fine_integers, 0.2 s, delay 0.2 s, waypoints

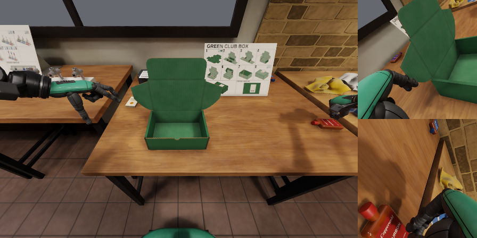R 587 -733 59, -5 -49 -87, 100 -9 -1, 0, tips 15 39 124, 24 51 126, 7 52 125, -10 41 61, -21 40 55. L 499 259 172, 7 -30 -95, -72 65 -25, 96, tips 15 12 123, 23 -104 125, 6 -106 125, -10 -40 66, -21 -39 60. Base. Head 0 32. Camera 183 0 439, 71 0 -70, 0 -100 0
58672,-73271,5938,20241,18520,-5447,0,1458,3869,12416,2379,5107,12595,675,5195,12531,-968,4142,6109,-2137,3986,5533,49937,25927,17219,12038,-28013,4697,9600,1455,1203,12294,2315,-10448,12473,646,-10583,12491,-978,-4005,6592,-2146,-3925,5956,0,0,0,-15,5638

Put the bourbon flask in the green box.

58683,-73279,5935,20172,18603,-5408,7769,1458,69,12416,2376,9178,12657,590,9431,12553,-964,4133,6395,-2137,3886,5933,49939,25897,17224,11986,-28014,4706,9600,1464,1146,12334,2329,-10529,12445,653,-10605,12488,-971,-4013,6665,-2124,-3935,5952,4,44,1,-69,5674
